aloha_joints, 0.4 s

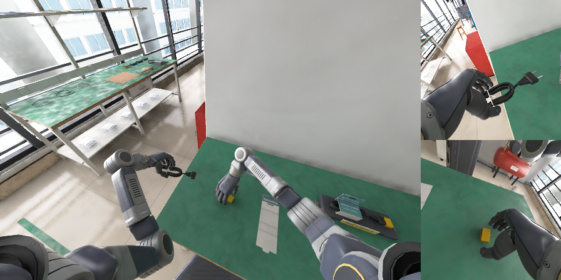R joints 22 42 -63 61 71 -98 -100, 409 -90 21, -8 -9 -99, -67 75 -1, 58, tips 15 10 125, 21 83 126, 4 82 125, -12 82 122, -28 82 109. L joints -17 22 44 99 23 -95 -29, 488 203 138, -7 -34 -94, -97 25 -2, 51, tips 15 -13 125, 21 -80 126, 4 -79 125, -12 -78 122, -28 -77 109. Torso joints 630. Base. Camera 115 1 714, 71 1 -71, 1 -100 0
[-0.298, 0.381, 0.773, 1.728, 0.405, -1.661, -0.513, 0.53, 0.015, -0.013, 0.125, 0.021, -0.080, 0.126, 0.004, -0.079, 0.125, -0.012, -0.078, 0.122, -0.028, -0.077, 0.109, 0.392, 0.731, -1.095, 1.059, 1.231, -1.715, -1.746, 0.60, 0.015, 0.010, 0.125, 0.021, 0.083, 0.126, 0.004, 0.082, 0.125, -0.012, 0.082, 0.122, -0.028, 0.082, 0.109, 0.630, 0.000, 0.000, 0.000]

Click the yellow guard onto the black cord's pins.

[-0.297, 0.381, 0.773, 1.728, 0.405, -1.661, -0.512, 0.38, 0.014, -0.032, 0.122, 0.020, -0.070, 0.124, 0.004, -0.075, 0.124, -0.012, -0.076, 0.121, -0.028, -0.076, 0.109, 0.390, 0.727, -1.096, 1.049, 1.228, -1.707, -1.755, 0.47, 0.015, 0.016, 0.125, 0.021, 0.076, 0.126, 0.004, 0.074, 0.125, -0.012, 0.074, 0.122, -0.028, 0.074, 0.109, 0.630, 0.000, 0.000, 0.000]
